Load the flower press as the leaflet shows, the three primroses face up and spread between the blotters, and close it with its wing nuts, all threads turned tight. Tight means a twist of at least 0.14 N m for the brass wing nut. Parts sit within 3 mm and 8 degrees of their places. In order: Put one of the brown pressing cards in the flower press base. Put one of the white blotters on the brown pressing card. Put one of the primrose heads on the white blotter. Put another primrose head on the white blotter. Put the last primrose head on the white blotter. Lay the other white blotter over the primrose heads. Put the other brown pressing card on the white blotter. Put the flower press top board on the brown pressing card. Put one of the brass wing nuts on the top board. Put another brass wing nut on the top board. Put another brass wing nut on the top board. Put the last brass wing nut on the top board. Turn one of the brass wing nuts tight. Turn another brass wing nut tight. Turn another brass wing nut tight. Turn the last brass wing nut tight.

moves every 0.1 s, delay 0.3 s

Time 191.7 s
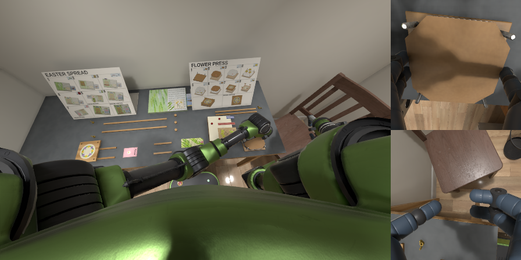C566 R659661321539588527521520404034t500474630i512525630m488524630e570654257 L592688318500600500600500510122t500570646i512431647m488432647e500632273

Lt500502500i500498500m500498500
Li500498499
Lt500502499m500499499
Lm500499499
hold
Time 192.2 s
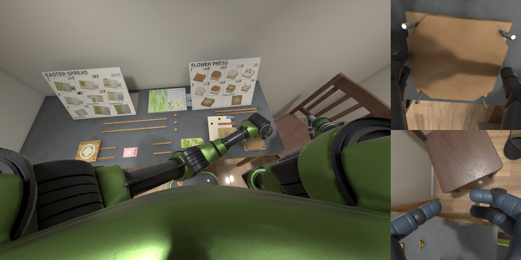C566 R659661321539588527521520404034t500474630i512525630m488524630e570654257 L592688318500600500600500510126t500574646i512428648m488428647e500632273

Lm500499500
Li500499500
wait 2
L499490499
L499479499
L499468499
L497463500501500500500
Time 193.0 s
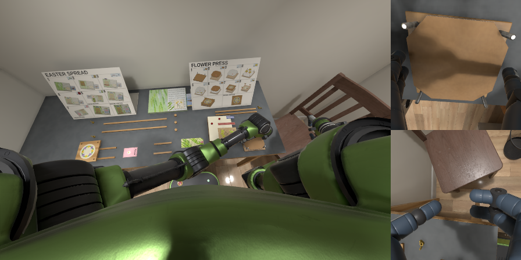C566 R659661321539588527521520404034t500474630i512525630m488524630e570654257 L592688318500600500600500510126t500575645i512426647m488426647e499632273

L485465502503499498500
L469470506505497496500
L450476511507495492500
L436479514509494490500
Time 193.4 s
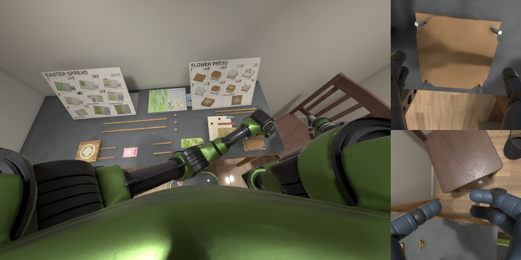C566 R659661321539588527521520404034t500474630i512525630m488524630e570654257 L592679318501600500600499510126t500575645i512426647m488426647e500632273

L428481516511493489500
L425482517511493488500
L424482517512493488500
L424483517512493488500
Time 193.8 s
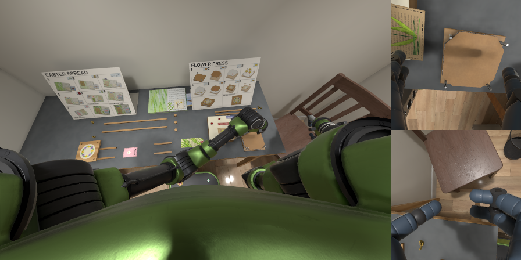C566 R659661321539588527521520404034t500474630i512525630m488524630e570654257 L578672322509599508598490514126t500575645i512426647m488426647e489640269

L424483517512493489500
L423484515511492490500
L423485513510491491500
L422487510508491493500
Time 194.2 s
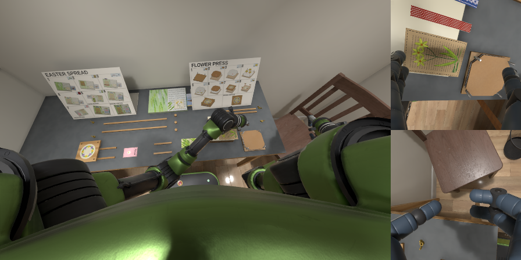C566 R659661321539588527521520404034t500474630i512525630m488524630e570654257 L555666328521595521595475519126t500575645i512426647m488426647e470650261

L422490506507490495500
L422492502505489497500
L422495498503488500500
L422497495501488501500
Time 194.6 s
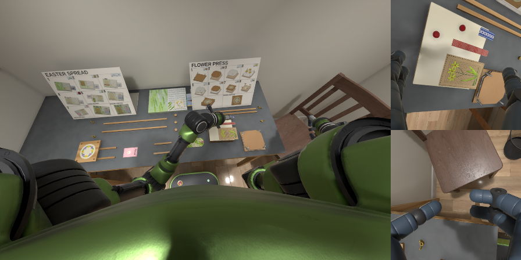C566 R659661321539588527521520404034t500474630i512525630m488524630e571654257 L532662333528590533590464524126t500575645i512426647m488426647e454654250

L422498493500487503500
L422499492500487503500
L422499491499487504500
L422500491499486504500
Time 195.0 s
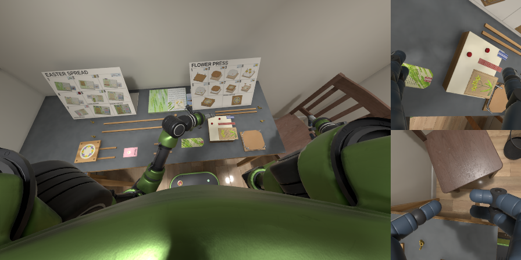C566 R659661321539588527521520404034t500474630i512525630m488524630e571654257 L508660333525589539586461534126t500575645i512426647m488426647e445655238

L422500491499485504500
L422500492499484504500
L422500492499484504500
L422500492499483504500
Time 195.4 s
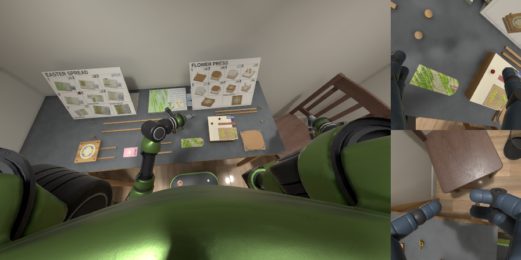C566 R659661322539588527521520404034t500474630i512525630m488524630e571654257 L484660331516590541581464546126t500575645i512426647m488426647e442653225

L422501491499481504500
L422500492500480503500
L422501492500479503500
L422500492500479503500
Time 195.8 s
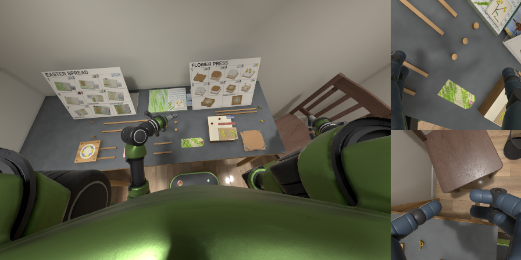C566 R659661322539588527521520404034t500474630i512525630m488524630e571654257 L460660329506590542574467559126t500575645i512426647m488426647e447652217

L422501491499479503500
L421502490499479503500
L422503488499480503500
L422505484499480504500
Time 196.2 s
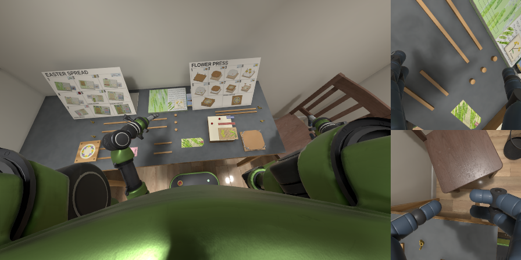C566 R659661322539588527521520404034t500474630i512525630m488524630e571654257 L436659326495590543560468573126t500575645i512426647m488426647e456651216

L424506480499480504500
L425508476499481504500
L426511473499481503500
L427512470500482503500
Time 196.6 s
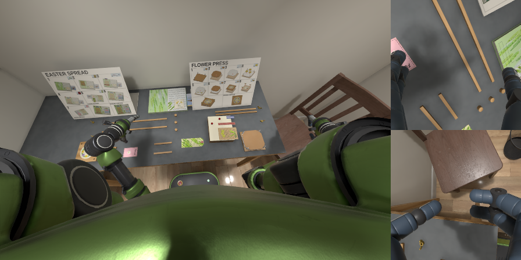C566 R659661322539588527521520404034t500474630i512525630m488524630e571654257 L413660323484590540544470585126t500575645i512426647m488426647e460652222

L428514468500482504500
L429514467499483504500
L429514466499483504500
L430514466499483503500
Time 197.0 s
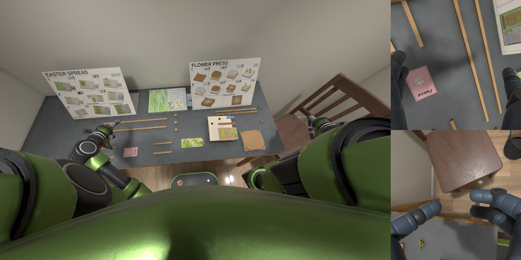C566 R659661322539588527521520404034t500474630i512525630m488524630e571654257 L390663315474590536528471592126t500575645i512426647m488426647e462653229

L432514467499483503500
L436513469499484503500
L446511474499486503500
L459508480499490502500
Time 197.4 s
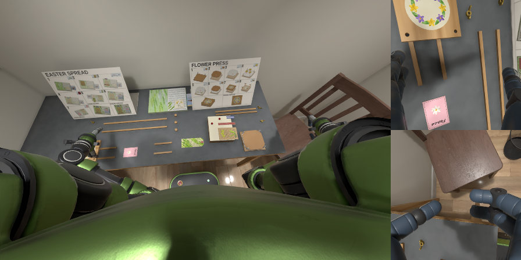C566 R659661322539588527521520404034t500474630i512525630m488524630e571654257 L369667304465589530512472595126t500575645i512426647m488426647e459654235

L475505488
L487502494500497501500
L495501497
hold
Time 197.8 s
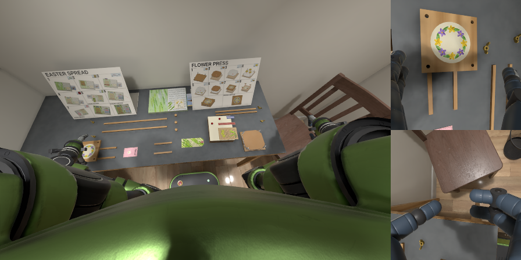C566 R659661322539588527521520404034t500474630i512525630m488524630e571654257 L353671297459588525499473596126t500575645i512426647m488426647e453655239

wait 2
Lt500502499i500499499m500498499
Lt500509495i500491495m500491495
Lt500519489i500481489m500481489
Lt500523484i500476484m500476484
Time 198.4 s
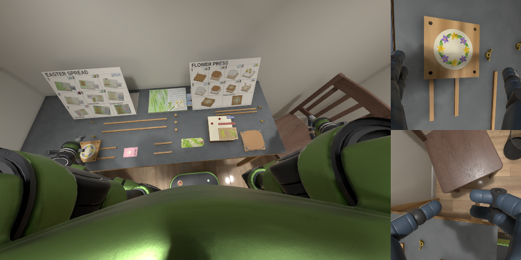C566 R659661322539588527521520404034t500474630i512525630m488524630e571654257 L350671296458588524498473596126t500575645i512426647m488426647e451655240

Lt500519486i500480486m500480486
hold
hold
hold
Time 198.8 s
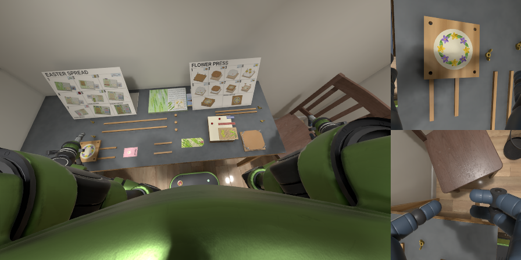C566 R659661322539588527521520404034t500474630i512525630m488524630e571654257 L351671296458588524498473596126t500592636i512410638m488410638e451655240

hold
L496502501498500495500t500491506i500509505m500510506
L492505503495500490500t500487509i500513508m500513508
L487508506492500484500t500488508i500513508m500513508
L483510507490500480500t500489508i500512508m500511508
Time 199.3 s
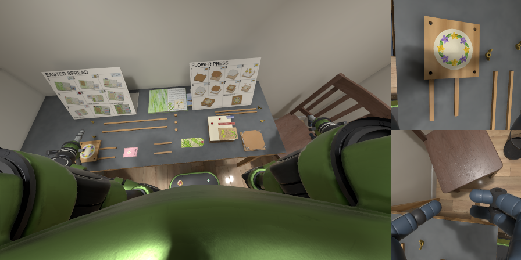C566 R659661322539588527521520404034t500474630i512525630m488524630e571654257 L351671296458588524498473596126t500603627i512398629m488399629e451655240

L482511508489500478500t500488508i500512508m500511508
L481511507489500477500t500497502i500502501m500502501
L482511507489500477500t500498501i500502501m500504502
L483511507490500478500t500498501i500501501m500504502
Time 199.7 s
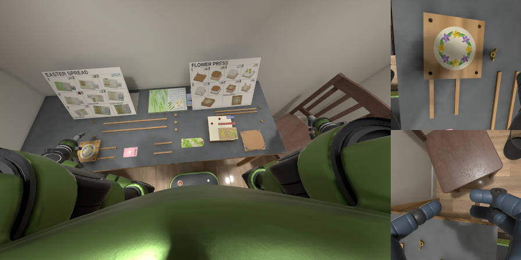C566 R659661322539588527521520404034t500474630i512525630m488524630e571654257 L348673297470594518495480598126t500589637i512412638m488413638e441655243

L486512506491500482500t500492504i500506503m500508504
L490513504493500486500t500497503i500504503m500502502
L494515502t500497501i500503501m500502501
L498516500t500501500i500500501m500499500
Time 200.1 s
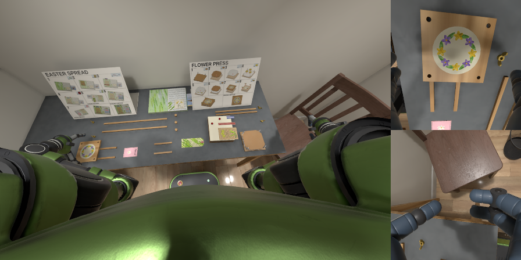C566 R660661322539588527521520404034t500474630i512525630m488524630e571654257 L343678299494600506492493599126t500583640i512417641m488419642e424652250

L500516500
L501516499m500499499
L501517499
L501517499
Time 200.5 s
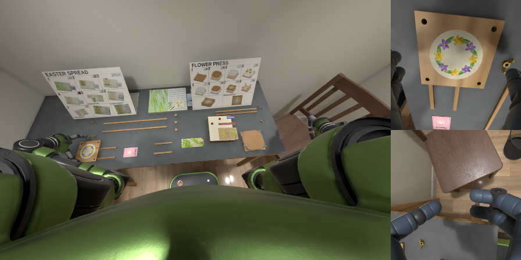C566 R660660321539588527521520404034t500474630i512525630m488524630e571654257 L341682300507600500491500600126t500579643i512421644m488422644e416649253

L501517499
L501515499
L500510499
L500506499
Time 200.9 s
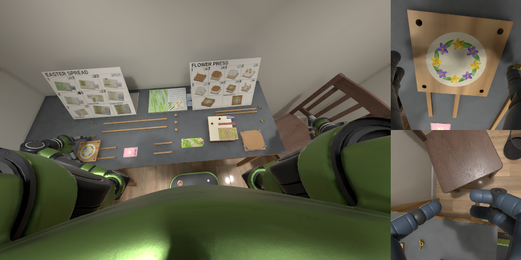C566 R660660321539588527521520404034t500474630i512525630m488524630e571654257 L341687301507600500491500600126t500580643i512421644m488422644e417649253

hold
hold
hold
Lt500490503i500511503m500506503
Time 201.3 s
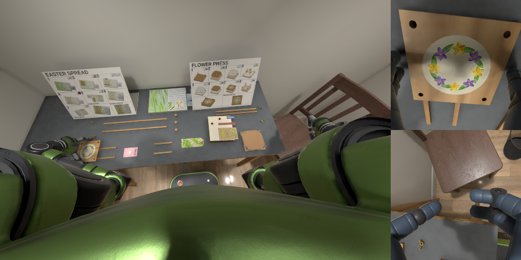C566 R660660321539588527521520404034t500474630i512525630m488524630e571654257 L341691301507600500491500600126t500580643i512421644m488421644e418650252

Lt500486503i500514503m500510503
Lt500489502
Lt500500501i500501500m500507501
Lt500495502i500504502m500504502
